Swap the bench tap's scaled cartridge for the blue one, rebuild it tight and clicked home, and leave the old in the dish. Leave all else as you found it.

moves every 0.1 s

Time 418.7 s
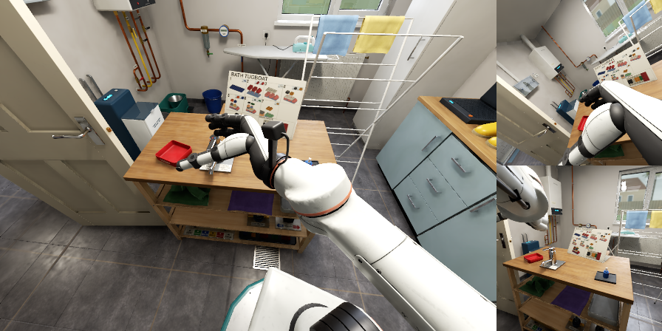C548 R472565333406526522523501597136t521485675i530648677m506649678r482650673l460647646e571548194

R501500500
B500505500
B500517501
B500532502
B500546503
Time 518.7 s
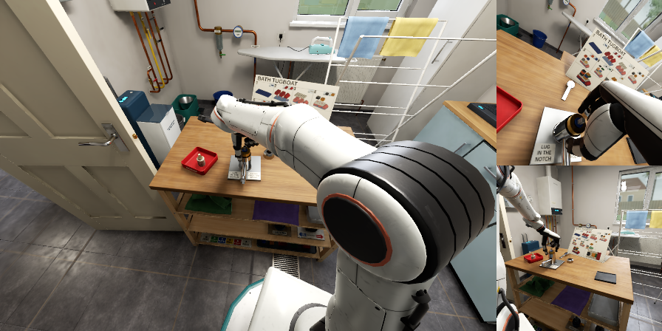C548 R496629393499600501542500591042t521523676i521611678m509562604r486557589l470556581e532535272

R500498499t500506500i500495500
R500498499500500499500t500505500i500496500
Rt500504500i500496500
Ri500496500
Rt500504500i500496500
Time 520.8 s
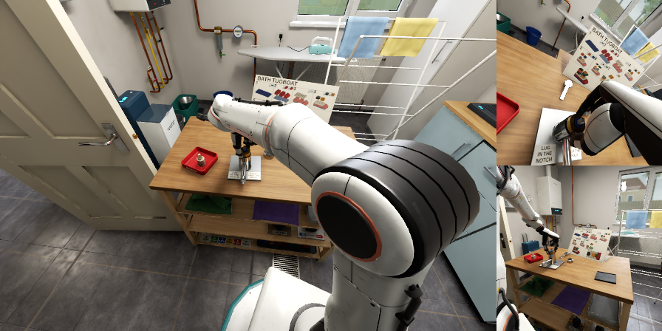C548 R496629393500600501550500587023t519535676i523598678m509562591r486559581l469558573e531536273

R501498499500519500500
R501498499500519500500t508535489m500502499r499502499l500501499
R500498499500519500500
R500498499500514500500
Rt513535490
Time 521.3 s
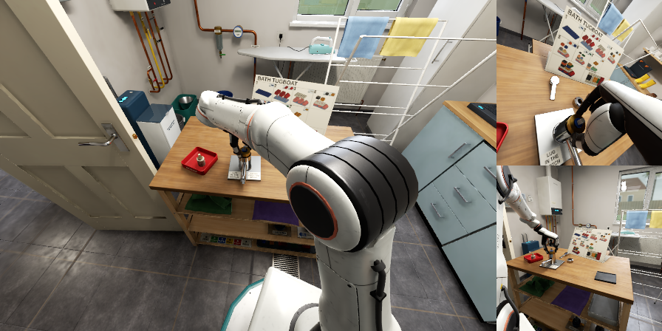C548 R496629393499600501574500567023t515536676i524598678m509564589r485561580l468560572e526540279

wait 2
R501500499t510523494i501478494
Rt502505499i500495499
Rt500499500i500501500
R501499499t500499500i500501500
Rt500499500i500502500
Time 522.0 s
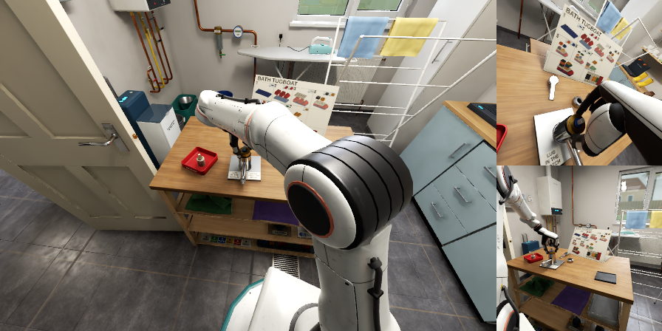C548 R496629393500600501575500566027t514533676i524600678m509564589r485561580l468560572e526540280

Rt500498500i500502500
Rt503491500i500507500m500499504r500499502l500499502
Rt506487500i499511500m500499508r500498506l502496504
Rt505497500i498503500m500499508r500498505l501498506
R501494499t503498500i498503500m499500508r500498509l502497505
R501487499t502497500i499503500m499499507l501499507
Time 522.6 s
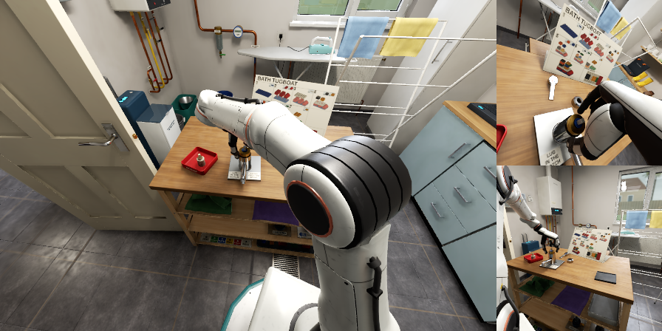C548 R496628393500600501575500566039t520525676i522608678m509563599r486558586l469556578e526540279

R502480500499497499500m500499506r500499507
R503477501498491498500t501497500m500499504r500500503l500501504
R507478504497483497500r500500502l500500502
R512481507496474495500r500500501
R516490510496469494500l501500501
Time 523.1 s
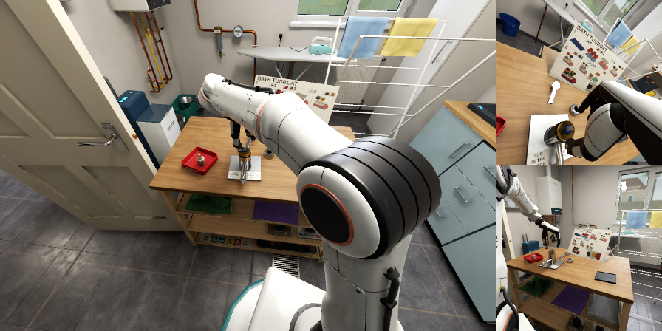C548 R499618395506600497557500582045t521521676i522612678m509562605r486557593l469555584e529538276

R519499511497467493500
R519507511499466493500
R518512510500465493500
R518516509501465493500
R517517508502465493500
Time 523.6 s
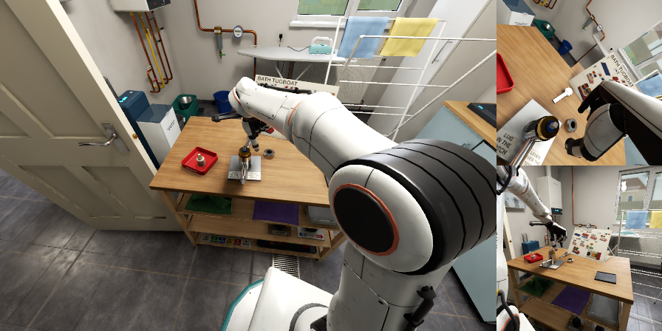C548 R509622401522598501496499600045t521521676i522612678m509562605r486557594l470556585e536535272

R515516506502469494500
R513514504503473495500
R511513503503476497500
R510512503503479497500
R509511503503482498500
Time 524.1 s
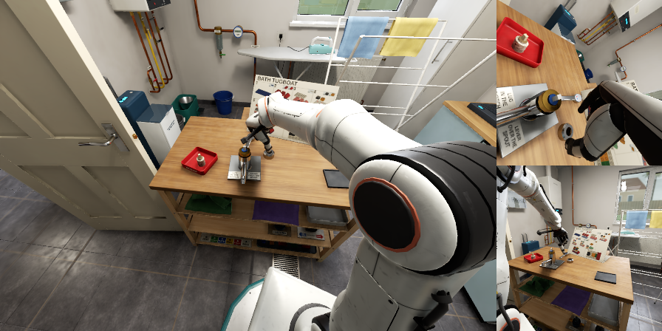C548 R516629405528595517452499588045t521521676i522612678m509562605r486557594l470556585e541534272

R508510502503483498500
R508510501503484498500
R508509501503485499500
R508509501503485499500
R508508502503484499500
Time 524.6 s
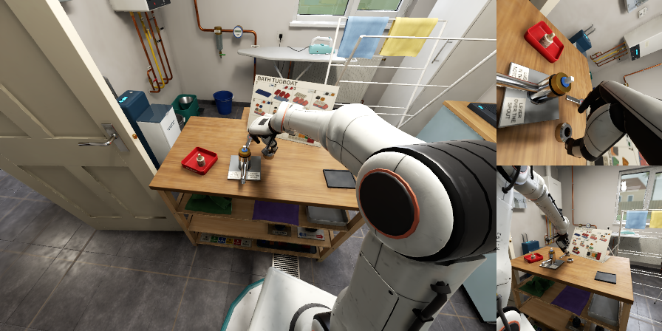C548 R520635407526592531426498567045t521521676i522612678m509562605r486557594l470556585e543535274

R507509502503484498500
R508510502504483498500
R509511502504482499500
R510511503504481499500
R510512503505480499500
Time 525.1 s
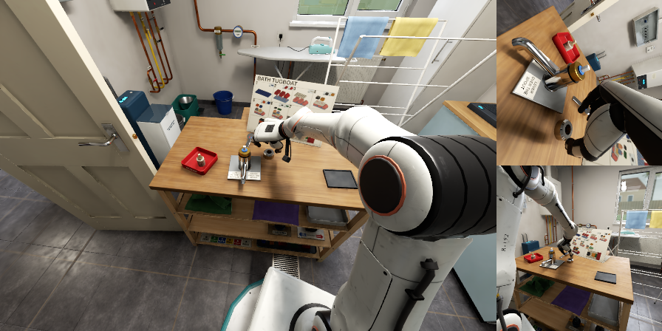C548 R524641410517588544408498540045t521521676i522612678m509562605r486557594l470556585e547537280

R509510502505482499500
R508507501503487500500
R505504500502492500500
hold
hold
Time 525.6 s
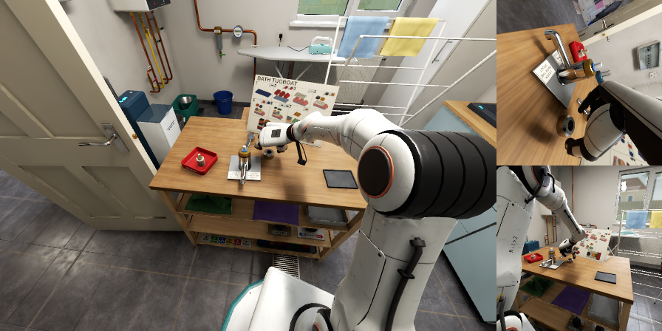C548 R526645411508585552402497519045t521521676i522612678m509562605r486557594l470556585e550540285

R500500500
R501504503499500500500
R501509506
R501515504
R500517501t500504500i500498500
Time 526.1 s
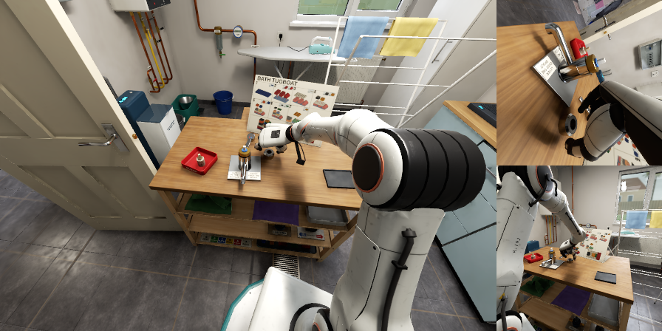C548 R526648413508586551402497519045t521521676i522612678m509562605r486557594l470556585e550542288

R500514499500501499500t500506500i500495500
R501509499
R501504499500500500500t500504500i500495500
Rt500504500i500496500
Ri500496500
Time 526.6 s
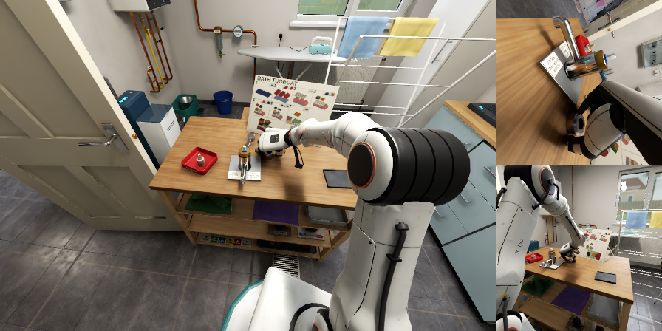C548 R527654413508586550402498520035t521527676i522606678m509562605r486557594l470556585e550543291

Rt500503500i500497500
Rt501514498i501486498m500500497r500500497l500500497
Rt502526494i503474494m500500495r500500496l501500496
Rt503534491i504467490r500500496
Rm500500495r500500496l501501496
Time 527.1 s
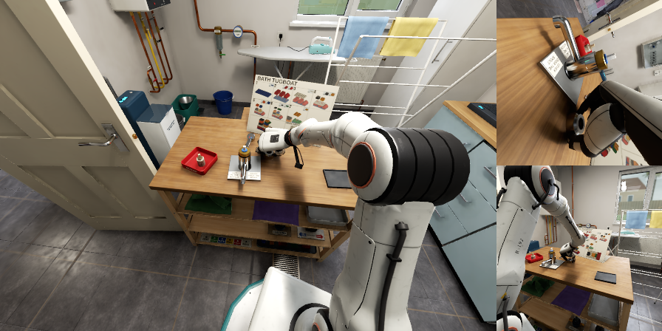C548 R526654413508586550402498520028t521532676i522601678m509562601r486557590l470556581e550543291

Rt504534491i504467490m500500496r500500496
Rm500500496r500501496l501501497
Rm500500496r500501496l500501497
Rm500500496r500501496l500501497
R500497498m500500496r500501496l500501497
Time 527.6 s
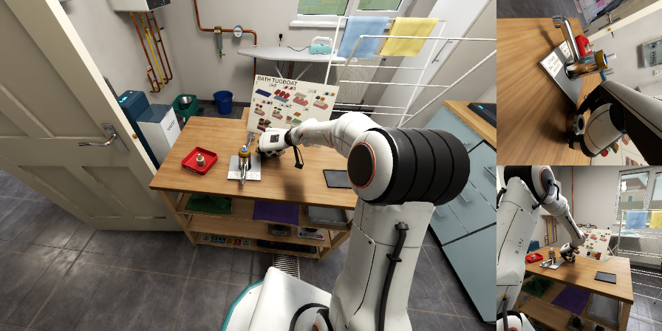C548 R526654413508586550402498520028t521532676i522600677m509562595r486558585l470557576e550543291

R500491498m500501496r500501497l500501497
R499483497500499500500
R496472496500496500500m500502498r499502498l500501498
R492464493500494500500
R486457488500494500500
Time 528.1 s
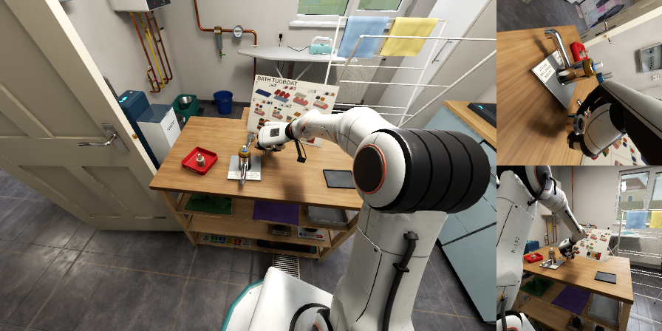C548 R525645412507586551401498516029t521532676i522600677m509564590r486560580l469559572e549540286

R480454483500493500500
R474455480499492500500
R471459478499492501500
R468463476499492501500
R467468474499492500500
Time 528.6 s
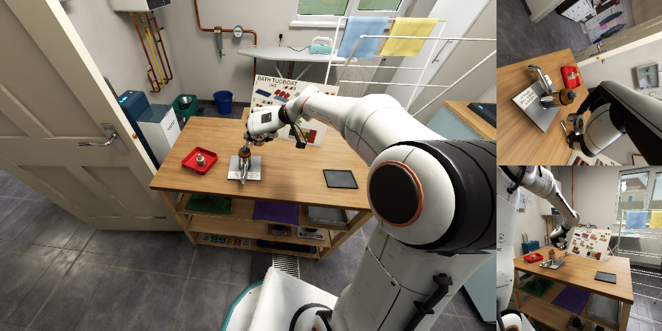C548 R510621402499586552400498501029t521532676i522600677m509564589r486560580l469559572e546535274

R466476474499492500500
R469485476499494501500
R478497482500495501500
R488504489
R495506495499498501500
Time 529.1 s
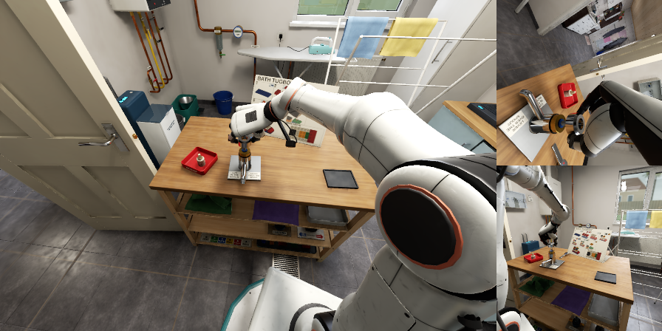C548 R497615392494586551400498492029t521532676i522600677m509564589r486560580l469559572e544532267

hold
hold
hold
R502505499
R503511499
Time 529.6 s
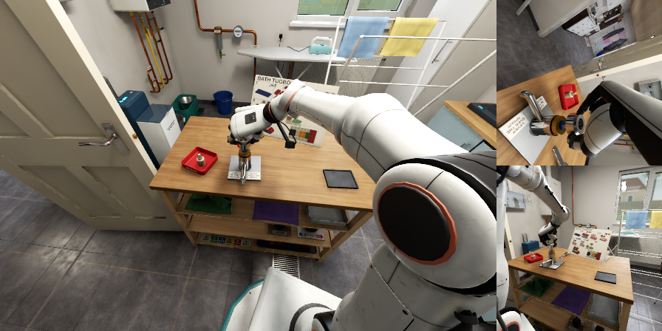C548 R496616392493586551400497490029t521532676i522600677m509564589r486560580l469559572e544533268

R503513500
R502512499500500499500
R501510498
R500509499
R501508499
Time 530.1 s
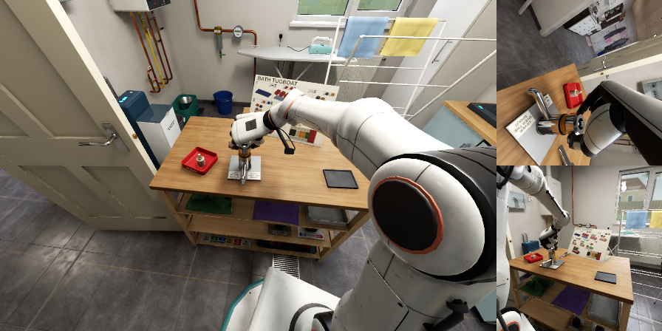C548 R496623392494586550400498490029t521532676i522600677m509564589r486560580l469559572e544533270

R501509499
R501510499
R500513499t505535490i503468491r500501499
R500513499
R501511499
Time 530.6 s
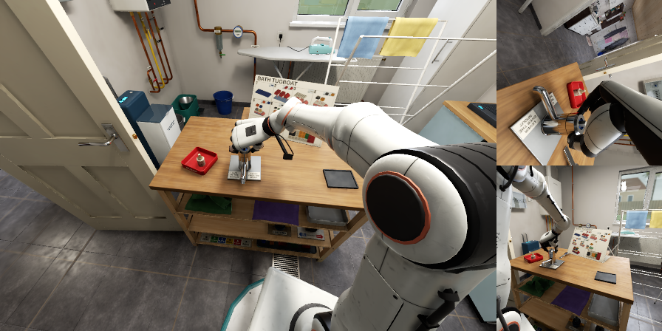C548 R496629392494586550400498490029t520532676i521601677m509564589r486561579l469559572e544534272

R501511499500500500500
Rt505534491
hold
hold
R501506500
R501502501
